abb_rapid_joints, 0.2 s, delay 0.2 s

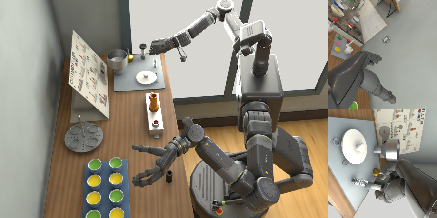R joints 126 68 -122 122 43 -64 26, 521 -359 117, 32 -59 -74, 88 47 1, 19, tips 15 23 124, 15 71 125, 6 43 74, -10 40 66, -21 39 59. L joints 3 91 29 119 18 -81 159, 475 558 400, 98 19 2, 18 -98 3, 96, tips 15 12 123, 21 -106 124, 4 -106 125, -13 -107 122, -28 -104 102. Torso joints 228. Base. Camera 342 1149 1302, 6 -68 -73, -99 -10 1
T_ROB_R: MoveAbsJ [126.2,68.1,-122.1,122.2,42.7,-63.9,25.7], vmax, fine, tool0;
T_ROB_R: g_MoveTo 19.1;
T_ROB_R: Set_thumb [15.1,23.0,124.4];
T_ROB_R: Set_index [15.2,70.8,125.0];
T_ROB_R: Set_middle [6.2,43.4,74.1];
T_ROB_R: Set_ring [-9.8,39.9,66.2];
T_ROB_R: Set_little [-21.4,39.0,59.4];
T_ROB_L: MoveAbsJ [3.4,90.6,28.6,119.3,17.9,-80.6,159.3], vmax, fine, tool0;
T_ROB_L: g_MoveTo 96.0;
T_ROB_L: Set_thumb [15.1,12.0,123.1];
T_ROB_L: Set_index [21.1,-105.7,124.2];
T_ROB_L: Set_middle [4.0,-106.2,125.3];
T_ROB_L: Set_ring [-12.5,-106.9,121.5];
T_ROB_L: Set_little [-28.1,-104.4,102.2];
Set_torso [227.8];
Set_base [0.0,0.0,0.0];

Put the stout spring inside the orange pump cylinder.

T_ROB_R: MoveAbsJ [124.8,69.8,-123.2,122.2,39.6,-61.3,23.6], vmax, fine, tool0;
T_ROB_R: g_MoveTo 19.2;
T_ROB_R: Set_thumb [15.3,23.0,124.5];
T_ROB_R: Set_index [15.0,71.0,125.1];
T_ROB_R: Set_middle [6.6,43.5,74.5];
T_ROB_R: Set_ring [-10.7,40.0,66.2];
T_ROB_R: Set_little [-20.9,38.9,58.7];
T_ROB_L: MoveAbsJ [3.4,90.6,28.6,119.3,17.9,-80.7,159.3], vmax, fine, tool0;
T_ROB_L: Set_thumb [15.0,11.9,123.1];
Set_base [-0.1,0.0,0.0];
